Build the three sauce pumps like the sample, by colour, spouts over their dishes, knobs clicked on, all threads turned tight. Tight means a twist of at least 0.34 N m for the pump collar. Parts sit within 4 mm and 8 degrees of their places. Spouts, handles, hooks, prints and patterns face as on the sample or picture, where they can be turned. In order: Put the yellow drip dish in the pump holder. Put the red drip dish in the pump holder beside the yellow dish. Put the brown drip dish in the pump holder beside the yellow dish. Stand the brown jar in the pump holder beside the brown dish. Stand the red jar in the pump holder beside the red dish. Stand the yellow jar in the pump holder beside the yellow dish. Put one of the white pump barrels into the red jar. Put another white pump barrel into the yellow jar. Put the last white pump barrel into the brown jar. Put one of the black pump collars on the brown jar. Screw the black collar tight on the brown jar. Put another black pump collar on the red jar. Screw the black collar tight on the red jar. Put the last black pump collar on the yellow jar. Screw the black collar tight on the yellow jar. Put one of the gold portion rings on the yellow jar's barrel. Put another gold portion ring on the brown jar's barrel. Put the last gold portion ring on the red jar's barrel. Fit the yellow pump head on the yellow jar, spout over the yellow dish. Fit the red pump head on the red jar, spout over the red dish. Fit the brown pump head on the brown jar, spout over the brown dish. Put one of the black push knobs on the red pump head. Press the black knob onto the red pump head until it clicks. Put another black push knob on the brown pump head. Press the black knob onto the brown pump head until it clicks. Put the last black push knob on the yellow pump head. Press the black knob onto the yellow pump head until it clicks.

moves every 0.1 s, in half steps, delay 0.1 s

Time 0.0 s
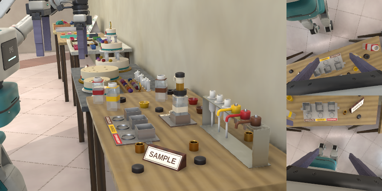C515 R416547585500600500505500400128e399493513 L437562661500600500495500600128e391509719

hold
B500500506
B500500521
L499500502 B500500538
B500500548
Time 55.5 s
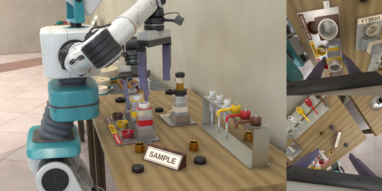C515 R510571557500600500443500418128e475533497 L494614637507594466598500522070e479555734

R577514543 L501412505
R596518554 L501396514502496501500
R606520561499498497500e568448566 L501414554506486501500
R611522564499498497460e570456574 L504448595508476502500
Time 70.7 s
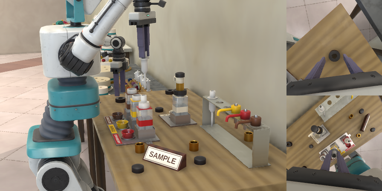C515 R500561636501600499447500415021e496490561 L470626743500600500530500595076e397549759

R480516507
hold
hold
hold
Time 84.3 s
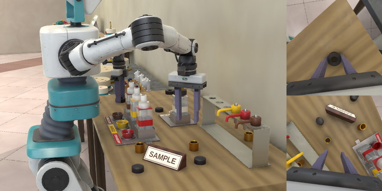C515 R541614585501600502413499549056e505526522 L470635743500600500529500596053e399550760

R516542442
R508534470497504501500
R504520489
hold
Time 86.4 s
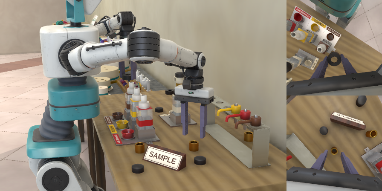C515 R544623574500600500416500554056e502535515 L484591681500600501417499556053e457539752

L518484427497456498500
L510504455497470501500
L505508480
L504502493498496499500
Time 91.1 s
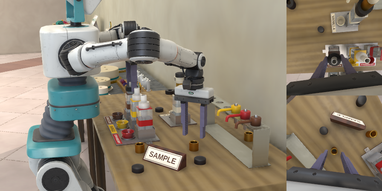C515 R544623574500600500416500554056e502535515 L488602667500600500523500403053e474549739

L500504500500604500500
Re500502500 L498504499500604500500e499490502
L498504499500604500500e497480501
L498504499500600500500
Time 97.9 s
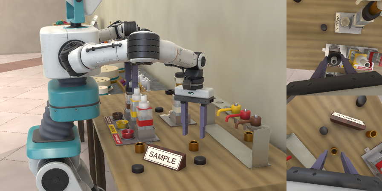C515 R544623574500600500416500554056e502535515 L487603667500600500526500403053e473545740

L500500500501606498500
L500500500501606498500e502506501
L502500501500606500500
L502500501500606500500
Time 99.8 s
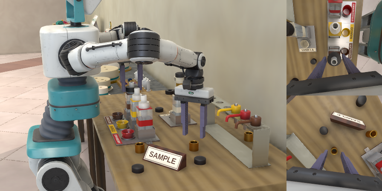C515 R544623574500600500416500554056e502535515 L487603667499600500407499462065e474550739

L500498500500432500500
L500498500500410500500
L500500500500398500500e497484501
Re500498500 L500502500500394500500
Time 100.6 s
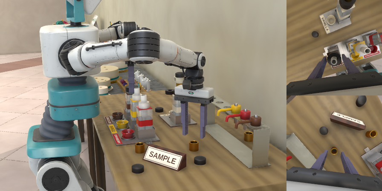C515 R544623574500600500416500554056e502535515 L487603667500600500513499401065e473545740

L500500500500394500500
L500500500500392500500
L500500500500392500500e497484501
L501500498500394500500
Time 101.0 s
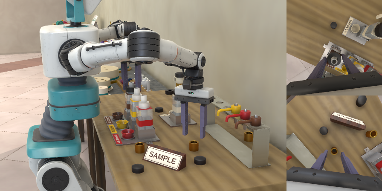C515 R544623574500600500416500554056e502535515 L487603667500600500581500442065e473543740

L500500500500394500500
L500500500500394500500
L500500500500394500500e497484501
L500500500500394500500
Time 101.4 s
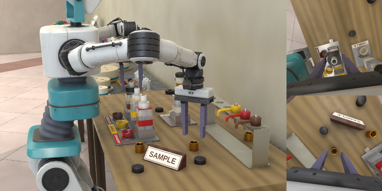C515 R544623574500600500416500554056e502535515 L488603667500600500595500530065e472539740

L500500500500394500500
L500500500500392500500
L500500500500392500500e496480500
L500500500500394500500
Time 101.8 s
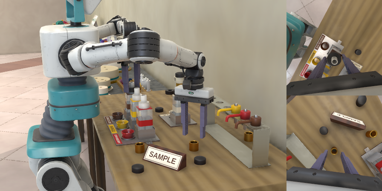C515 R544623574500600500416500554056e502535515 L488603667500600500552499585065e472537740

L500500500498404499500
L500500500498420499500
L500500500500446500500
hold
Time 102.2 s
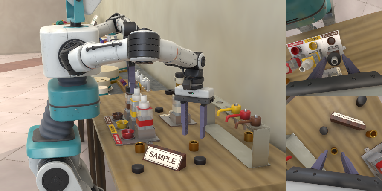C515 R544623574500600500416500554056e502535515 L488603667501600500482500598065e471534740

L500500500499496502500
hold
L500500500500500500460
L500498500500500500460
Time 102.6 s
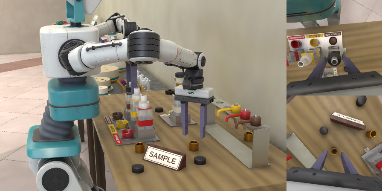C515 R544623574500600500416500554056e502535515 L488603667500600500472500596065e471534740

L500500500500500500460
L500500500500500500460
L500500500500502500490
L500500500500502500490
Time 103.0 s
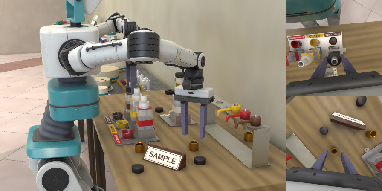C515 R544623574500600500416500554056e502535515 L487603667500600500472500596054e471534740

L500500500501514498490
L500500500501540498500
L500500500500568500500
L502500501500590500500e502510501
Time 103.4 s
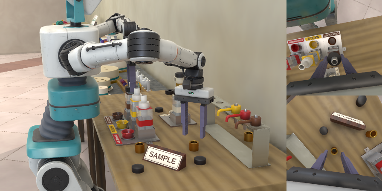C515 R544623574500600500416500554056e502535515 L487603667500600500487500599054e471535740

L502500501500602500500
L500500500500606500500
L500502500501606498500e503508499
L500500500501606498500
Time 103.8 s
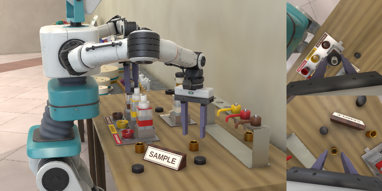C515 R544623574500600500416500554056e502535515 L487603667499600500558500582054e472538740

L500500500500606500500
L502502501500606500500
L500500500500608500500
L500500500500608500500e501510503
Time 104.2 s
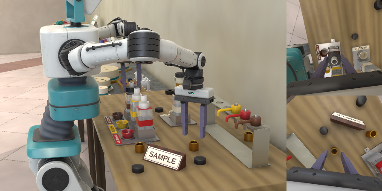C515 R544623574500600500416500554056e502535515 L487603667500600500599500514054e472541740

L500502500500606500500
L500502500500606500500
L500502500500606500500
L500500500500606500500e501508503
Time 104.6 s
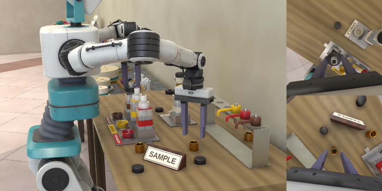C515 R544623574500600500416500554056e502535515 L487603667500600500577500437054e473544740

L500500500500606500500
L500502500500606500500
L500502500500606500500
L500500500500608500500e501506498
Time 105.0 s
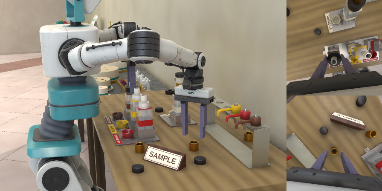C515 R544623574500600500416500554056e502534515 L487603667500600500507500400054e473546740

L500502500500608500500
L502500501500606500500
L502500501500596500500
L500502500500578500500
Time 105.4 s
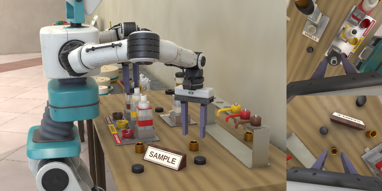C515 R544623574500600500416500554056e502535515 L487603667500600500431500427054e474548740

L500500500500552500500
L500500500500524500500e500498500
hold
hold
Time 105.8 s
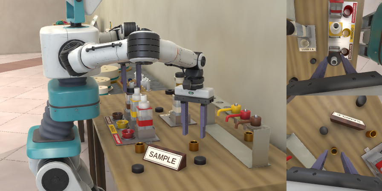C515 R544623574500600500416500554056e502535515 L487603667500600500408500461054e474550740

hold
L500500500500500500512
hold
hold
hold
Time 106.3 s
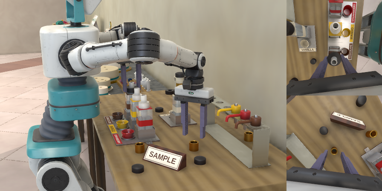C515 R544623574500600500416500554056e502535515 L487603667500600500408500461054e474549740

hold
hold
L500500500500484500500
L500500500500458500500
L500500500500432500500
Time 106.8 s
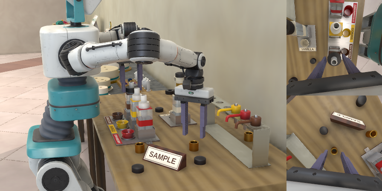C515 R544623574500600500416500554056e502535515 L487603667500600500410500457066e474549740

L500500500500410500500e498486499
Re500498500 L500500500500398500500
L500500500500394500500
L500500500500394500500
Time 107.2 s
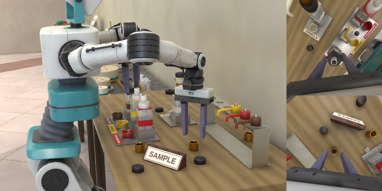C515 R544623574500600500416500554056e502535515 L487603667500600500454500411066e473547740

L500502500500394500500
L500500500500394500500
L500500500500394500500
L500500500500394500500
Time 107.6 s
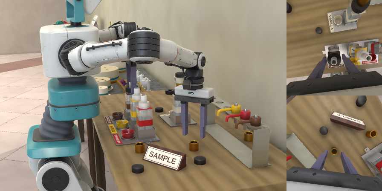C515 R544623574500600500416500554056e502535515 L487603667500600500533500406066e473545740

L500500500500394500500e497484501
L500500500500394500500
L500498500500392500500
L500500500500392500500
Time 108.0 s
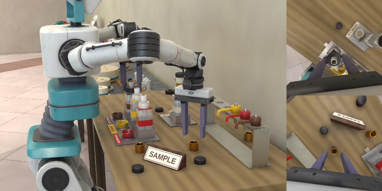C515 R544623574500600500416500554056e502535515 L487603667500600500592500460066e473542740

L500500500500394500500e497486501
L500500500500394500500
L500500500500394500500
L500500500500394500500
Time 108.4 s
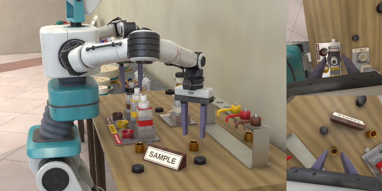C515 R544623574500600500416500554056e502535515 L487603667500600500587500549066e472539740

L500500500500394500500e497486501
L500500500500394500500
L500500500500394500500e497480498
L500500500498404499500
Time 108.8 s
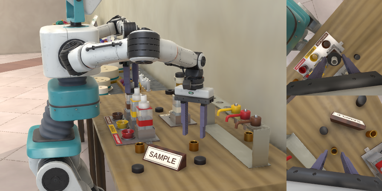C515 R544623574500600500416500554056e502535515 L487603667500600501533499594066e472537740

L500498500498420499500
L500500500499446502500
hold
L500500500500496500500
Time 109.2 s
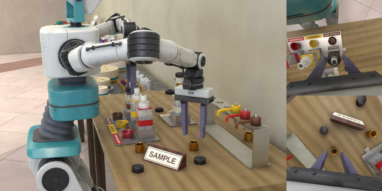C515 R544623574500600500416500554056e502535515 L487603667500600500474500597066e471535740

hold
L500500500500500500460
L500500500500500500460
L500500500500500500460
hold
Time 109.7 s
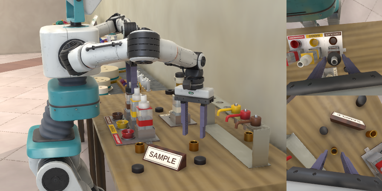C515 R544623574500600500416500554056e502535515 L487603667500600500472500596066e471534740

L500500500500500500460
L500500500500500500490
L500500500500514500490
L500500500500540500490
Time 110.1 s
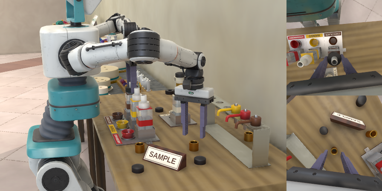C515 R544623574500600500416500554056e502535515 L487603667500600500472500596054e471534740

L500500500500566500500
L500500500500586500500
L500500500500596500500e502508501
L500500500500600500500
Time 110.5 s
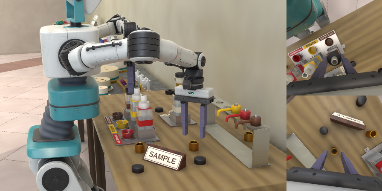C515 R544623574500600500416500554056e502535515 L487603667500600500518500598054e471537740

L500500500500600500500
L500500500500600500500
L500500500500602500500
L500500500500602500500e501504498
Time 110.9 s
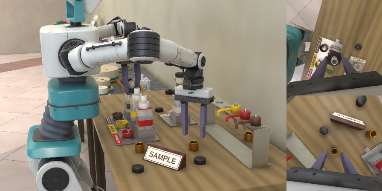C515 R544623574500600500416500554056e502535515 L488603667500600500582500558054e472540741

L500500500500600500500
L500500500501600498500
L500500500501592498500
L500500500500576500500
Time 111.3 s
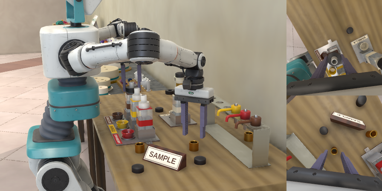C515 R544623574500600500416500554056e502535515 L487603667500600500599500484054e472542741

L502500501500550500500
L502500501500524500500
hold
hold
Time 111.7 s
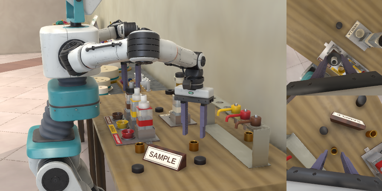C515 R544623574500600500416500554056e502535515 L487603667500600500587500450054e472543741

L501500498500508500515
hold
hold
hold
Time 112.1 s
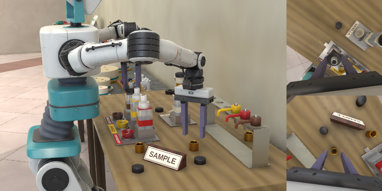C515 R544623574500600500416500554056e502535515 L487603667500600500586500448066e473544740

hold
hold
L499500502500500500500
L500496500
L500474500
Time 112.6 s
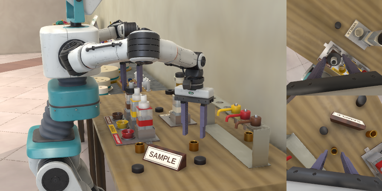C515 R544623574500600500416500554056e502535515 L487603667500600500585500447068e473543740

L502456508500500500508
L518462543503496499500
L538480585504494498500e447496543
L546498606504494498500e432504552
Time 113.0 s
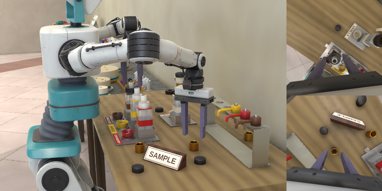C515 R544623574500600500416500554056e502535515 L489596671500600501585500448068e470541743

L549512610504492498500
L550520611507492497500
L549524613507492497500
L549526613507492497500
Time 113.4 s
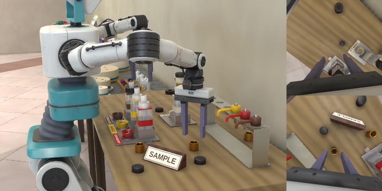C515 R544623574500600500416500554056e502535515 L500598695502600503588500453076e456543753

L550528611507494497500
L550528611507494497500
L550528611507492497500
L550530611507492497500e488504505
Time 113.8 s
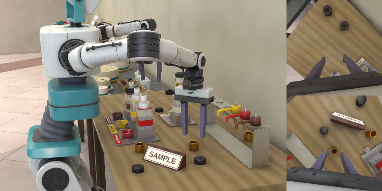C515 R544623574500600500416500554056e502535515 L511604720503600507591500458076e448547757

L550532611507492497500
L553530611507492497500
L552532608507494497500
L552534608508494495500
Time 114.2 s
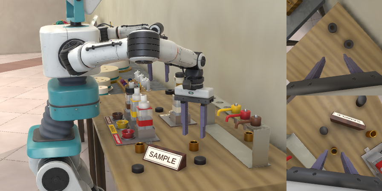C515 R544623574500600500416500554056e502535515 L524611748503599511593501464076e449550756

L551538607508494495500
L547540600507494497500
L543542588505494496500
L533538562505496496500
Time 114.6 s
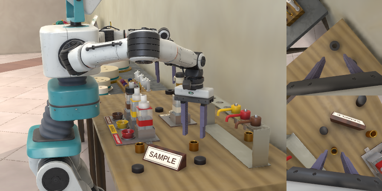C515 R544623574500600500416500554056e502535515 L533618768504599514595501468076e455552753

L521532536504498498500
L512518514
L505506503
hold
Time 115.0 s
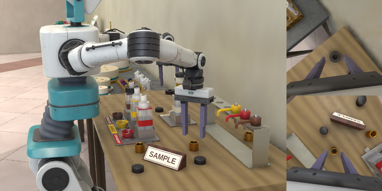C515 R544623574500600500416500554056e502535515 L537625778505599516595500470076e461555750

hold
hold
hold
L503522499
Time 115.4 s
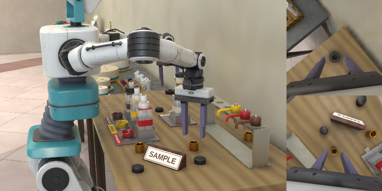C515 R544623574500600500416500554056e502535515 L538625778505599516595500470076e461555750

L503542499e508510495
L501546498
L500536500501498498500
L500520500
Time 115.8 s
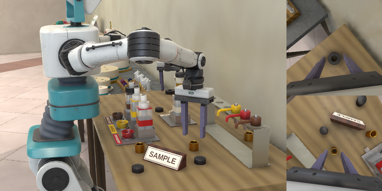C515 R544623574500600500416500554056e502535515 L538633778505599516595500470076e462557749

L500506500500500500500
hold
L500500500500500500460
L500500500500500500460
L500500500500500500460
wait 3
